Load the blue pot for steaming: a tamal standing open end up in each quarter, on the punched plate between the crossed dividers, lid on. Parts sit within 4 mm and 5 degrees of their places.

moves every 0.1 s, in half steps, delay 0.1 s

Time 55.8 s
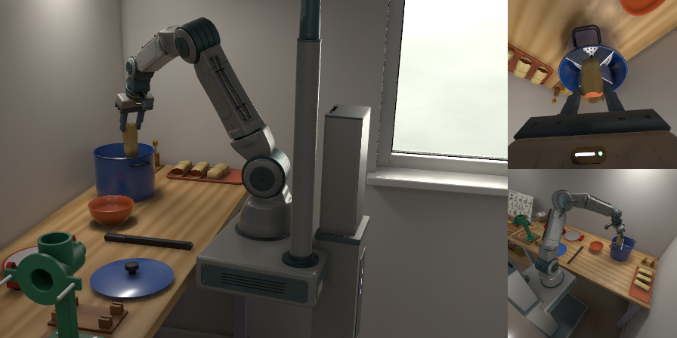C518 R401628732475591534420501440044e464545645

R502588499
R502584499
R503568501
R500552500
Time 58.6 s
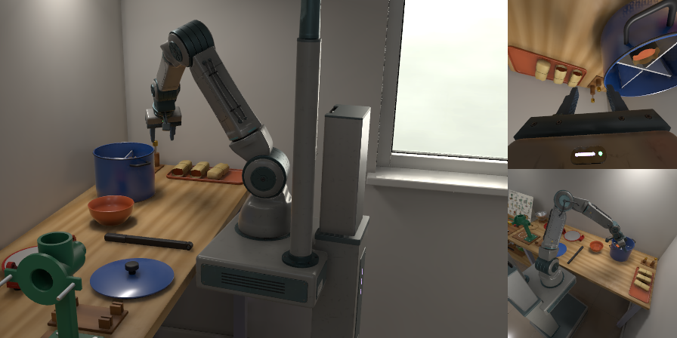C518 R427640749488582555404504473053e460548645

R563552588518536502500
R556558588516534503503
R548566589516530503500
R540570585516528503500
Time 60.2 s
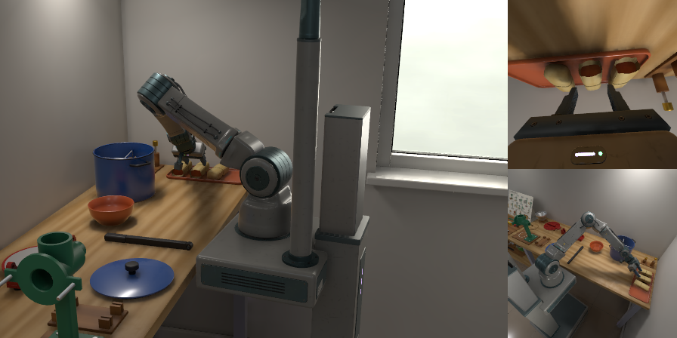C518 R449673787516567572402500522056e435585671

R500544500
R499528498
R501514497
hold
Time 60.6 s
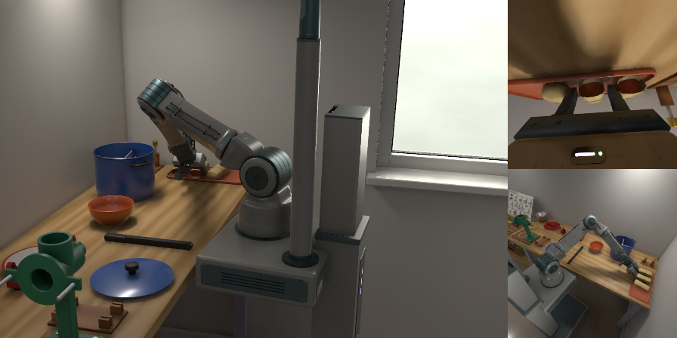C518 R449682787516567572402500522056e434590674

R500500500
R500498500500500500460
R500498500500500500460
R498500501500500500460
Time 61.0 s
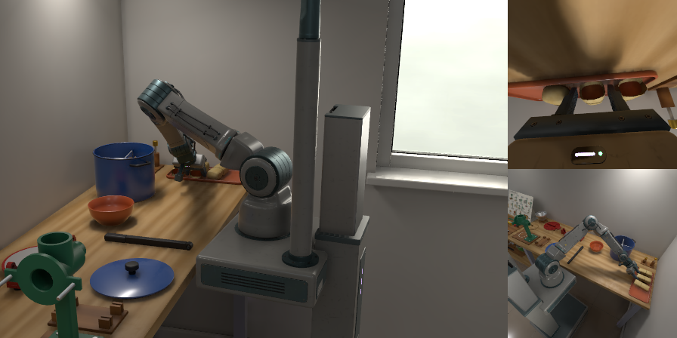C518 R449682787516567572402500522046e434590674

R498500501500500500490
R500500500500500500490
R500500500500500500490
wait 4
R500494500492500503500
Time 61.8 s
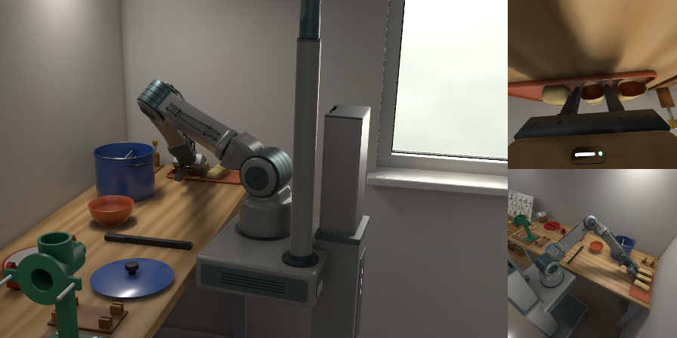C518 R449682787516568572402500522044e434590674

R501484502482500504500
R503470508468500507500
R502460512457500511500
R502452518445500513500
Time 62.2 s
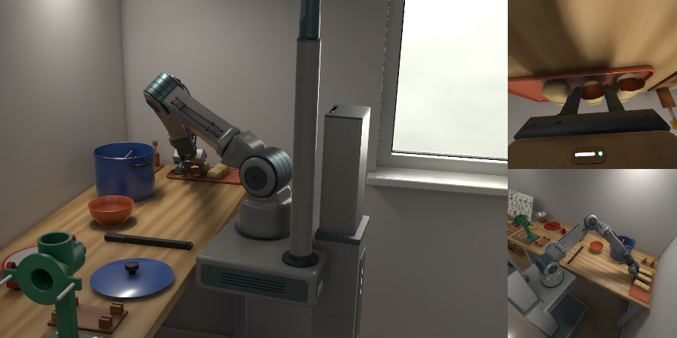C518 R449679787514577562402500522044e440585678

R502450525439500515500
R504452528443500513500
R505456528451500513500
R503448520463498509500
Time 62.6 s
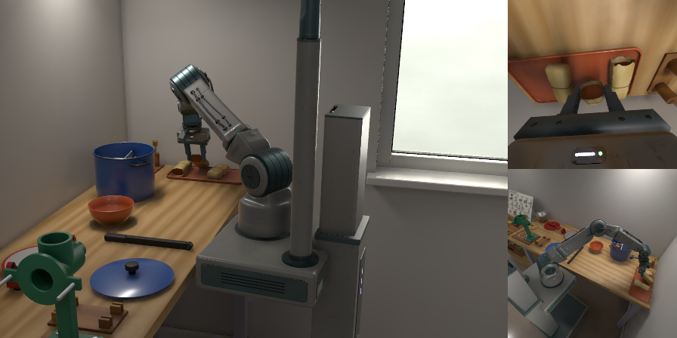C518 R449669792506597525403500522044e456584695

R500432511474494505500
R488420496484480497500
R476416479492460488500
R465420466494446483500
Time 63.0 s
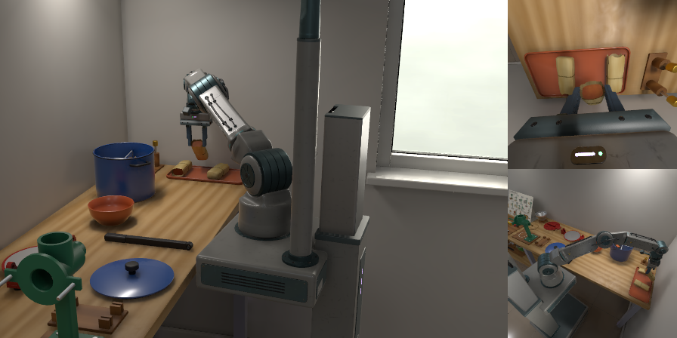C518 R449655795503600504401502516044e466591706

R460428459493442481500
R462440458493440481500
R463446460493438481500
R460450459491438480500
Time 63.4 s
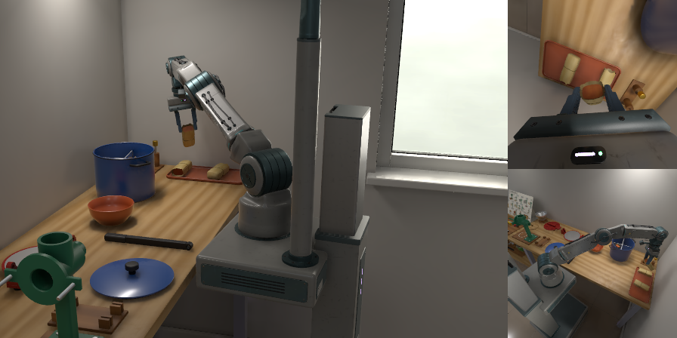C518 R441640786515599503405515473044e462588702

R458454459491438480500
R459458461491438480500
R460460459490438478500
R460462459490438476500
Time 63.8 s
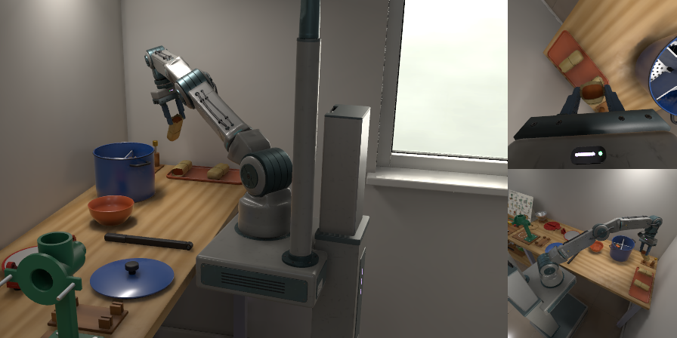C518 R433630778527596506431524432044e456586696

R458466459490440476500
R456468460490440476500e462494458
R456472458489440474500e461494454
R456474458489440474500e463490456
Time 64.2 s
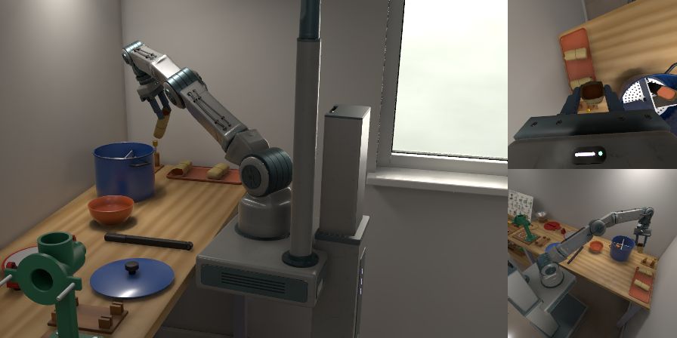C518 R424622769540591514473526407044e449584689

R456476460488440472500
R456480458488442470500
R451486458488442470500
R455492461489446470500
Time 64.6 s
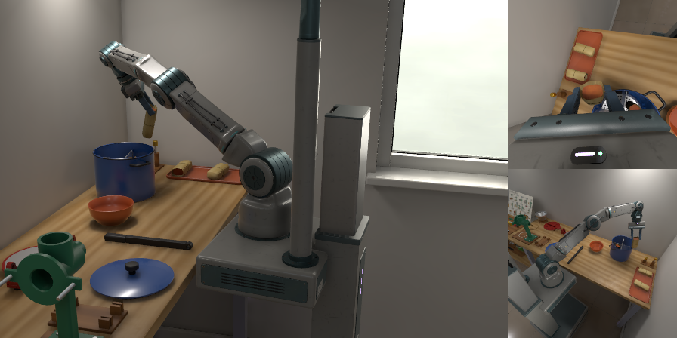C518 R414617760549583526521518404044e442582678

R460498465490452472500
R467508473492464477500
R479516482497478484500
R490514491499488492500
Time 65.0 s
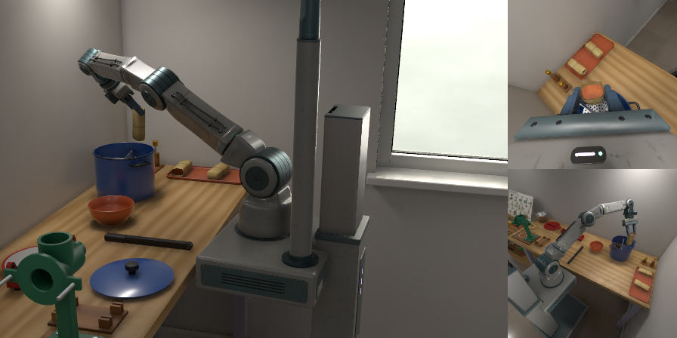C518 R405617752554575539556503417044e437581669

R497506497
hold
hold
hold
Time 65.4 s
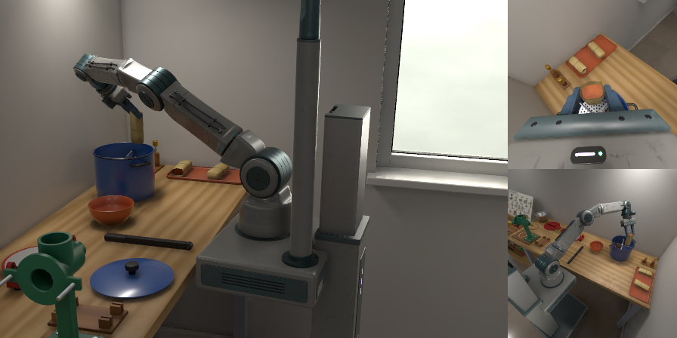C518 R404619751554573541560500420044e435581666

R500510500498500501500
R501526502
R501546502499502498500
R500564500
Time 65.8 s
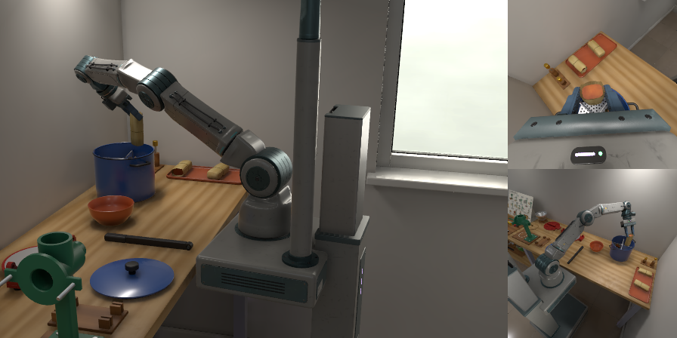C518 R404622752554574541560500420044e435581666

R497580499
R499588498
R499586498
R500580500
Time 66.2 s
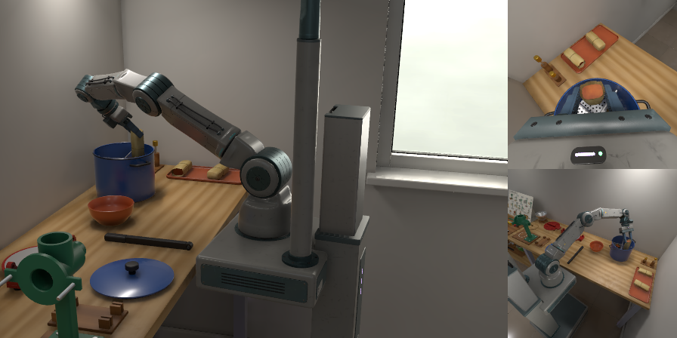C518 R404638752555573540560499420044e433585665

R500566500
R502550499
R500530500
R502518499
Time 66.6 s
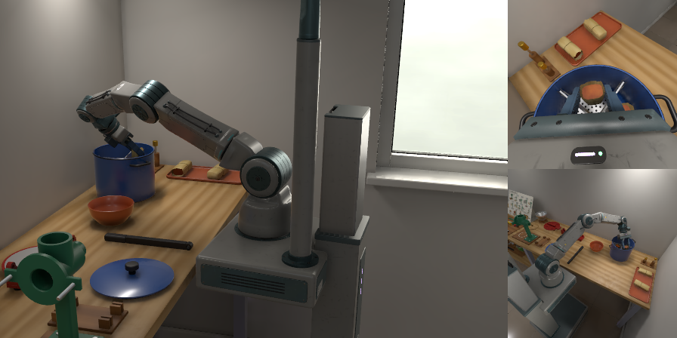C518 R404653752555573540560499420044e430590665

R500508500
hold
hold
hold
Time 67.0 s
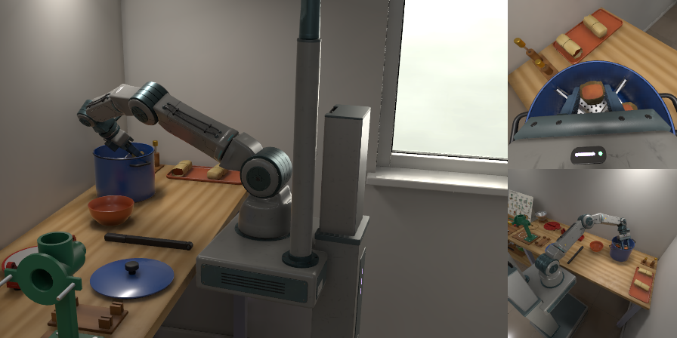C518 R404655752555573541560499420044e430591666

R500502500500500500510
R500502500500500500506
hold
hold
hold
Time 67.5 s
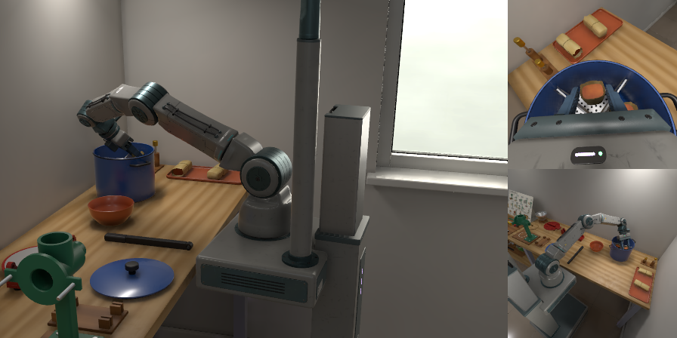C518 R404656752555573540560499420050e430591666

hold
R502486499
R502468499
R503446501499498503500e507476491
R506432506499496503500
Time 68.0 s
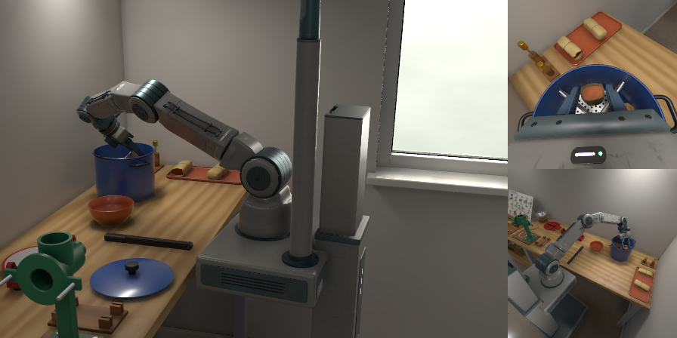C518 R404651752555573541560499420050e430589665

R517434524493490505500
R531450546487482507504
R544476571481472513500
R552498583478466516505
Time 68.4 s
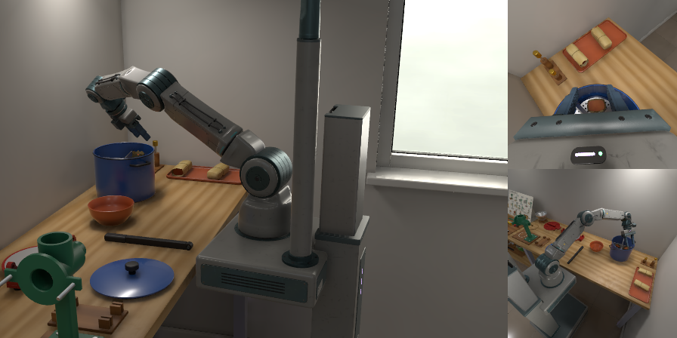C518 R408639759547578541568497427054e435581667

R556520587476464517500
R553536585476464517503
R550550582478464516500
R549558580480466515500
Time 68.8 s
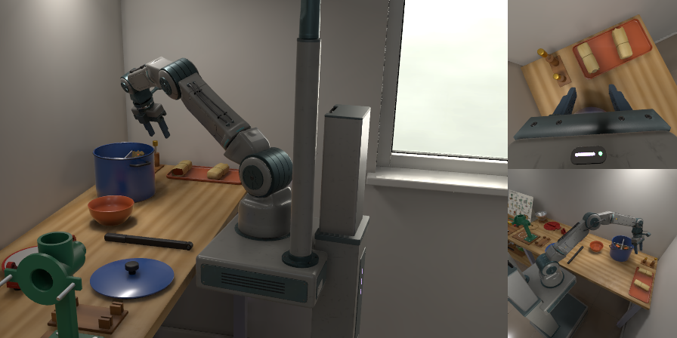C518 R420644777527590535585495448061e448576681

R548568576479468514500
R546574571479470514500
R539574558483474512500
R530568544489478510500
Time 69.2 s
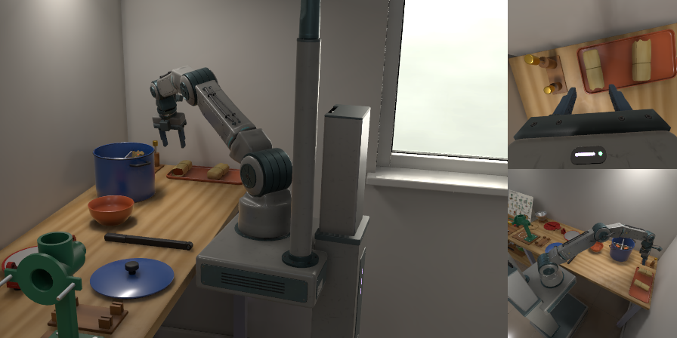C518 R430659793510596525595497470061e460585699

R517552526494486506500
R509536514497494503500
R503516503498498501500
hold
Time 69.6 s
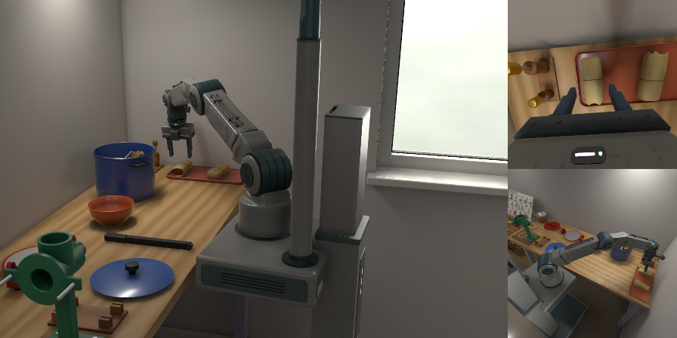C518 R434669798505598521598500478061e466594707

R500500500
hold
hold
R500512500
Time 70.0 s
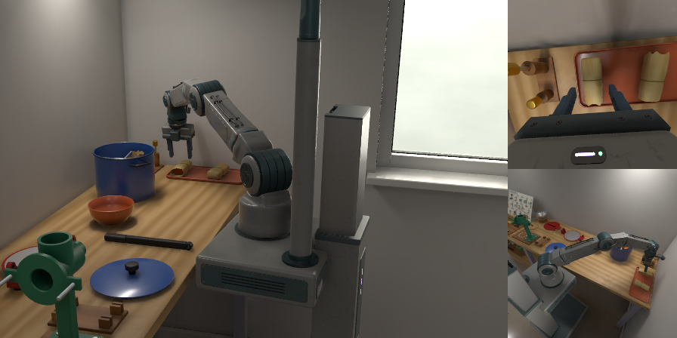C518 R434670798505598520598500479061e466595708

R501528497
R499546498
R500552500
R500544500
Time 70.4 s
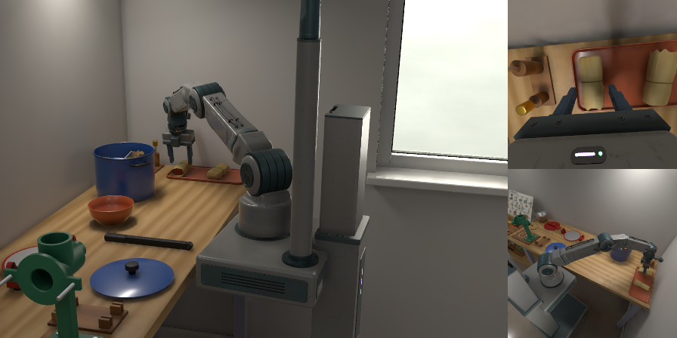C518 R434677798505598520598500479061e466597708

R500528500
R500512500
hold
hold
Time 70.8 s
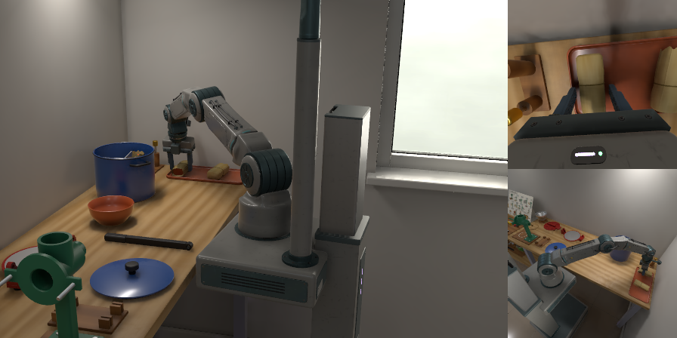C518 R434682798505598520598500478061e465600709

R500498500500500500460
R500500500500500500460
R500500500500500500460
R500500500500500500490
R500500500500500500490
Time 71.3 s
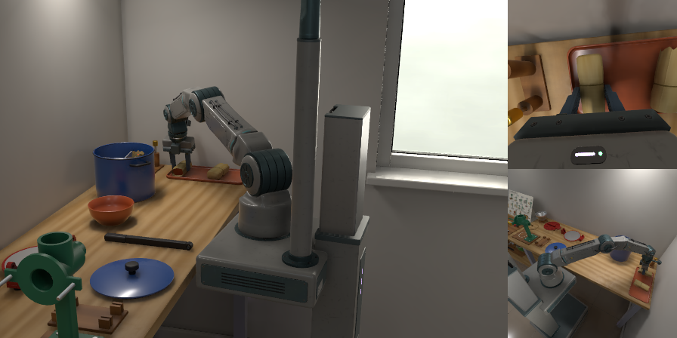C518 R434682798505598520598500478045e465600709

R500500500500500500490
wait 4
R500486500
R500472500
R506464498
R513468495
R535484490500502500500
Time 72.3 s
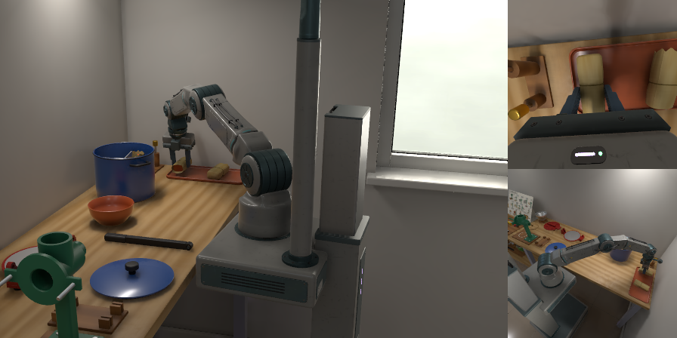C518 R434678798505598520598500479045e466597708

R554504485e514454487
R555520487
R543528489
R528526495
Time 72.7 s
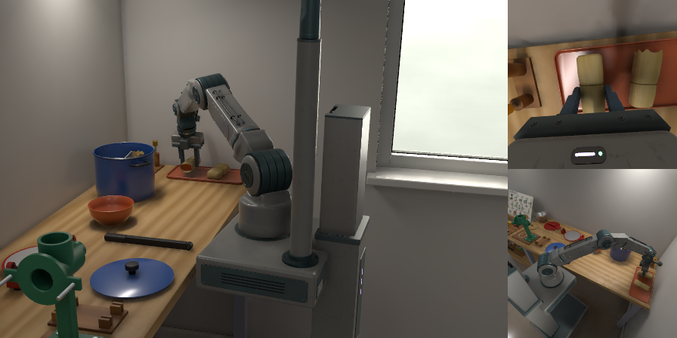C518 R444678796505598520597500478045e469589706

R514518497
R503510497
hold
hold
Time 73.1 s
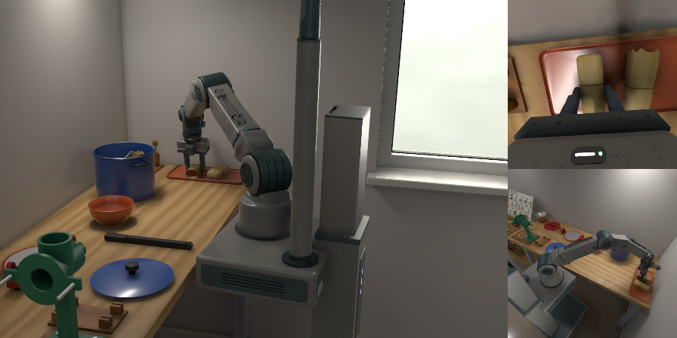C518 R448682795505598520597500478045e470589707

hold
R500500500500500500510
hold
hold
R500500500
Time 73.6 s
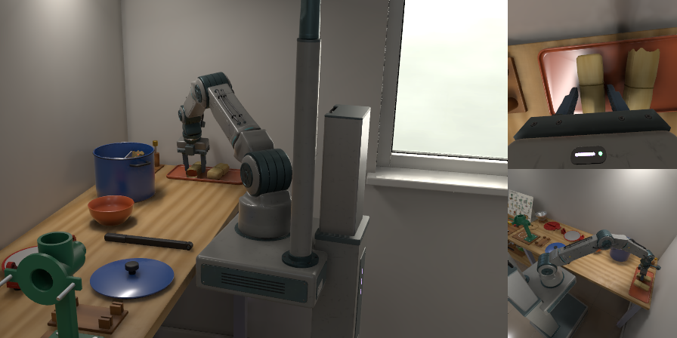C518 R447682795505598520597500478055e470589707

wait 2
R500488500
R500472500
R499452498502500499500
R499442496506500498503
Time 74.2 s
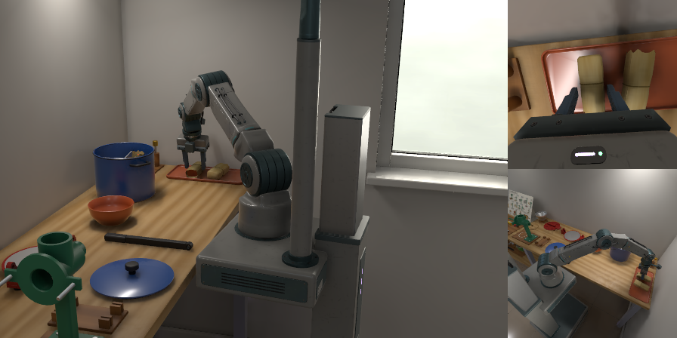C518 R448678795505598520597500478055e471587706

R497440492521500495500
R497448486539502491503
R495462479552502486500
R494480477556500485500
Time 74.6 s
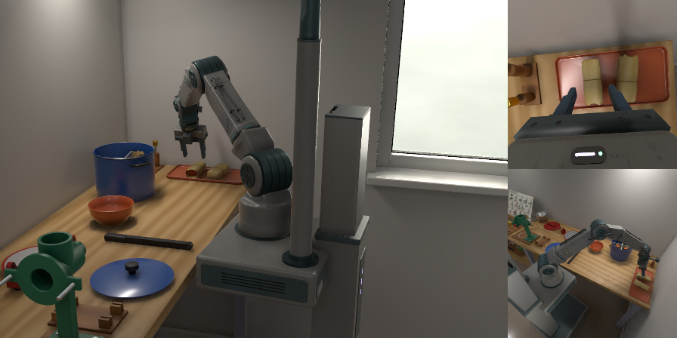C518 R447666793510591540597500477060e467576697

R495502480552500486500
R497514484545500489500
R496522489532500493500
R497520492518500496500
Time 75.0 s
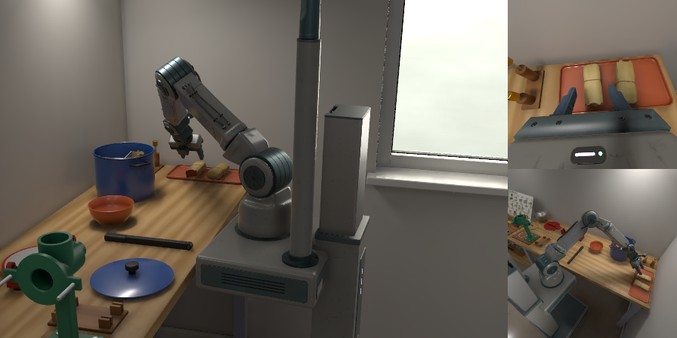C518 R446667789516570569597499477060e446575677

R501514497508500497500
hold
hold
hold
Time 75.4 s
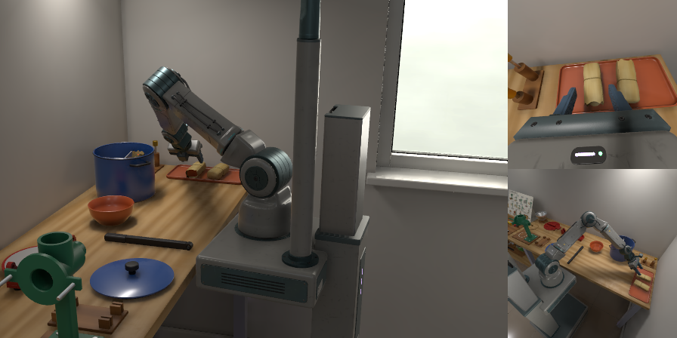C518 R446670788517566573597500477060e439581672

R500514500
R502530499
R502544499
R500552500
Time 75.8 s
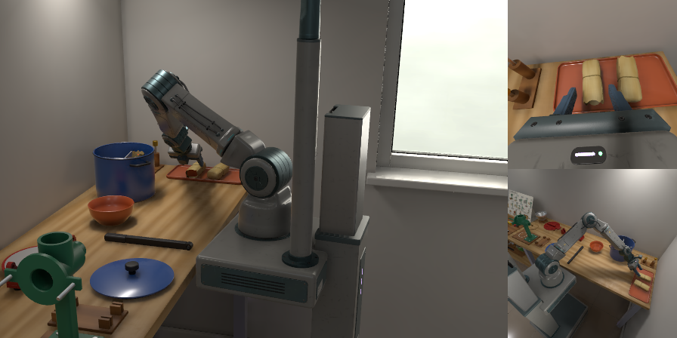C518 R446674788517566573597500477060e437583673

R500544500
R500528500
R502512499
hold
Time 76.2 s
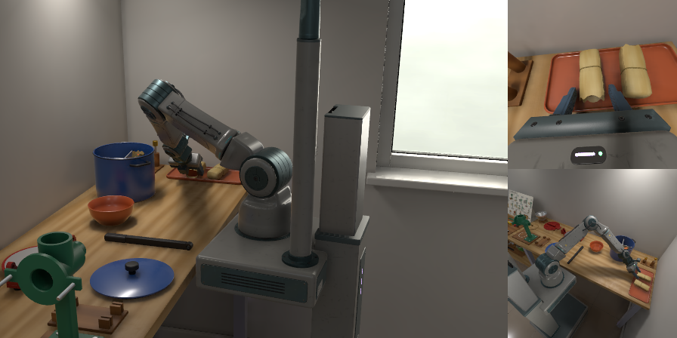C518 R446682788517566573597499477060e435590674

hold
R500500500498502501460
R500500500500502500460
R500500500500500500460
R500500500500500500490
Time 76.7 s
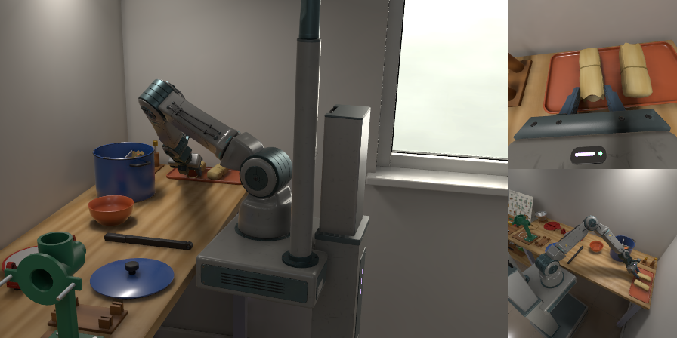C518 R446682788518567572597499476045e435591675

R500500500500500500490
R500500500500500500490
hold
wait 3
R500494500492500501500
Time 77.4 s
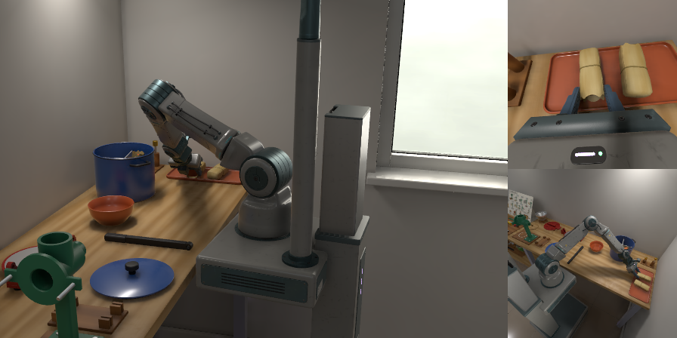C518 R446682788518567572597500476044e435590675

R501486502484500503500
R503474508471500508500e588430558
R504462511459500510500
R501438516451500513500
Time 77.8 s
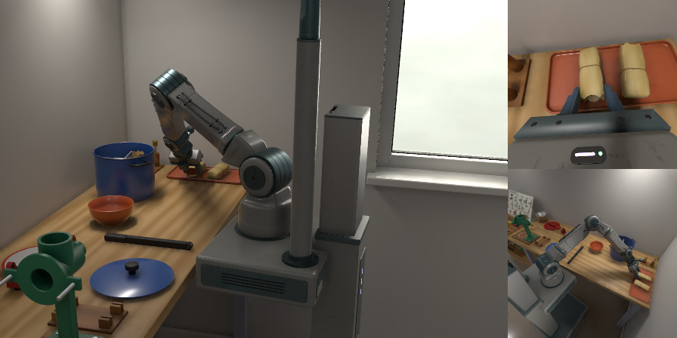C518 R446680788516576563597499476044e445582682

R502420518451500513500
R500406511468502511500
R491402499485506512500
R471404483493522517500
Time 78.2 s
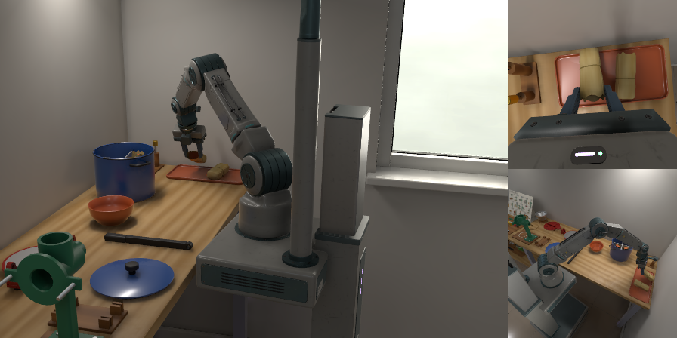C518 R447664792510593536597499475044e468572695

R457412473494536525500
R448424467493546530500
R445432464492550532500
R443440463493550534500
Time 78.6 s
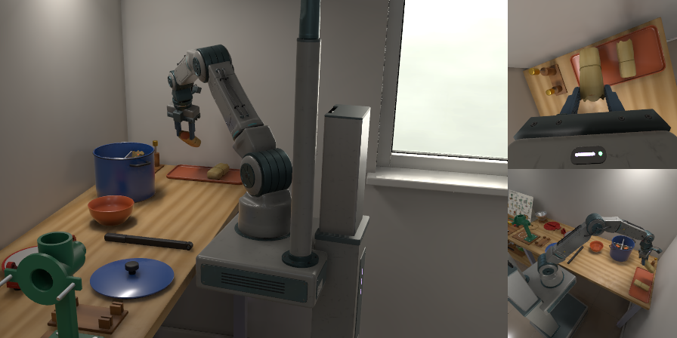C518 R439645786501595530587514453044e471566691

R441446464493550534500
R440450462493552534500e488478466
R440454462493552534500
R440458462493552534500
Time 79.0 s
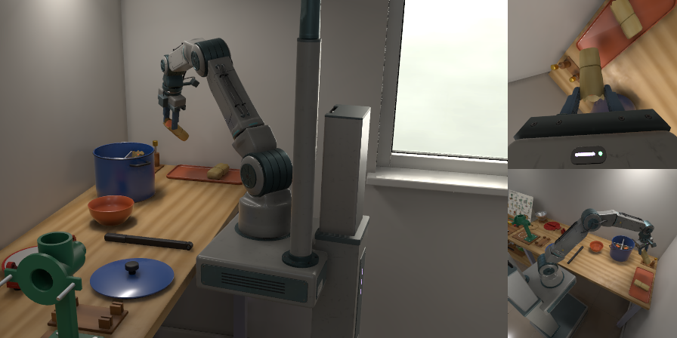C518 R426633778488595527557529423044e470561684

R441460465493552534500
R439464466494554536500
R441468464493554534500
R441468464493552534500
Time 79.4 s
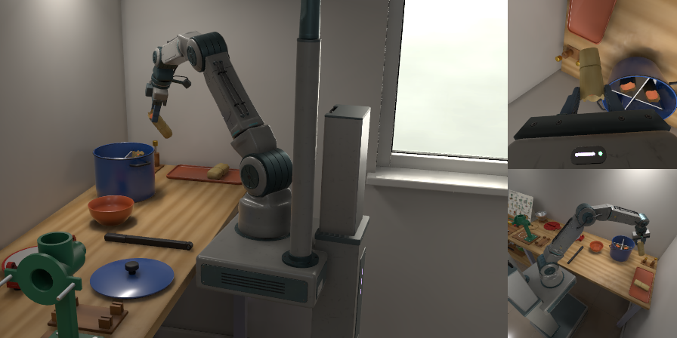C518 R413625770474592530514534407044e468556676

R441472465493552534500
R443476465494554536500
R443480465494554536500
R443484465494554536500
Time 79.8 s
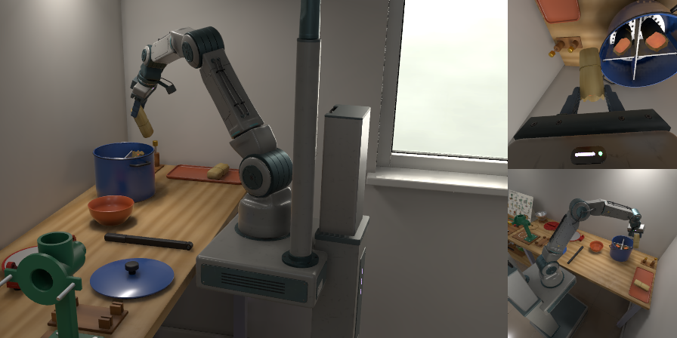C518 R400619763464585538468527409044e466552667

R444490467493552534500
R450498471494548532500
R457506475495540527500
R471512483496528518500
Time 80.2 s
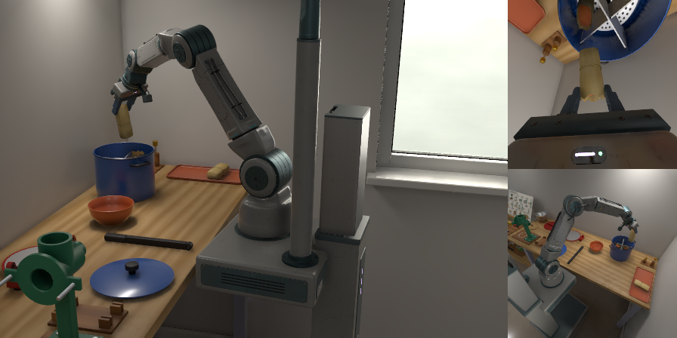C518 R388617756459577549431509428044e461551657

R484514491498516511500
R494510496498508505500
hold
R500500500500500500500
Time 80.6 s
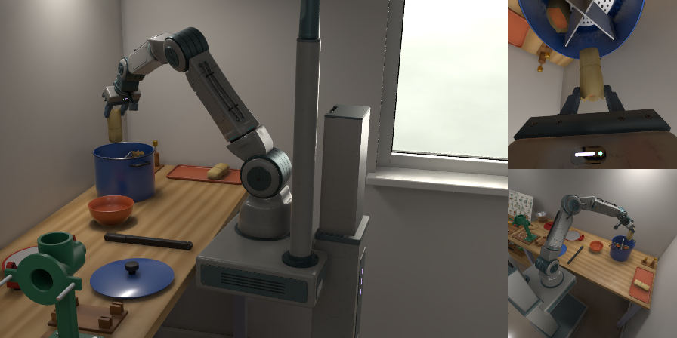C518 R384620753459574553421500439044e457552653

hold
R500500500
R500510500501500502500
R498524501499500504500
R498544501
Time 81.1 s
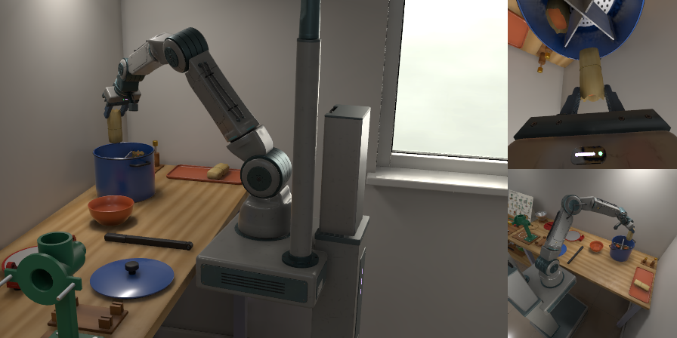C518 R383621753459574553421500439044e456552653

R500562500
R500580500
R501588502
R503590501
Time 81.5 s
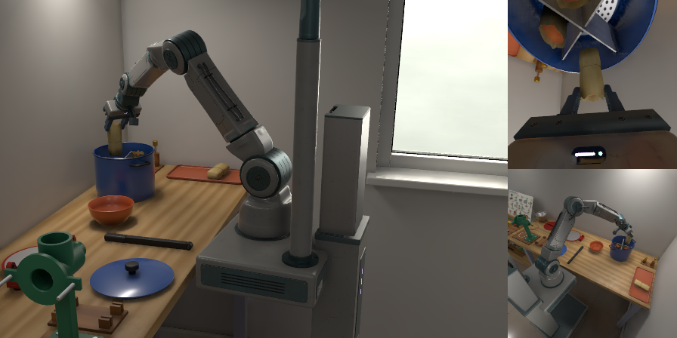C518 R383634753458574553421499439044e455555657

R502582499
R501566497
R502552499
R500534500
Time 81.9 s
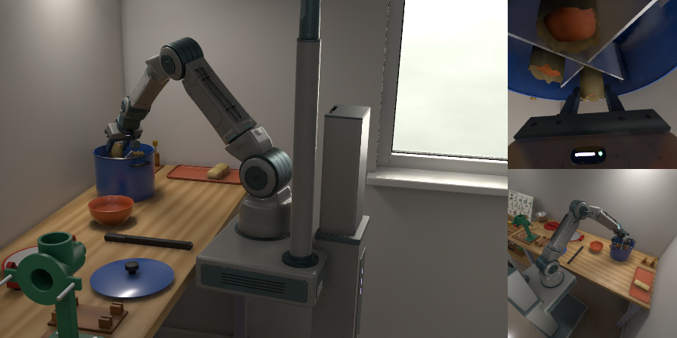C518 R383651753458574553421498439044e452560663

R500518500
hold
hold
hold
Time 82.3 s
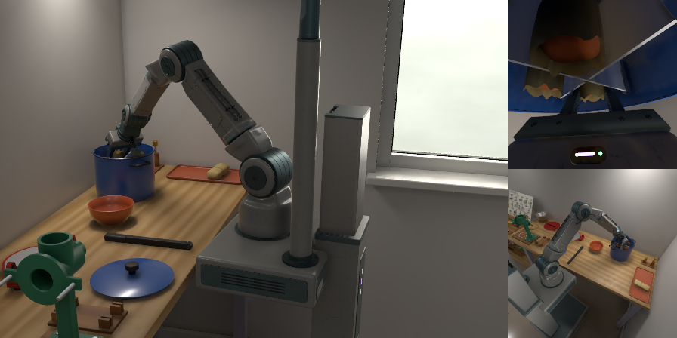C518 R383656753458573553421499439044e452561666

R500504500499500498510
R500504500499500498506
hold
hold
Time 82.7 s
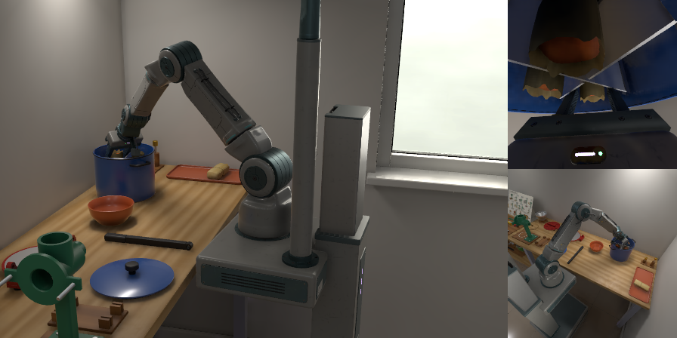C518 R383656753458574553421499439051e451562666

hold
hold
R500498500
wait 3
R500484500
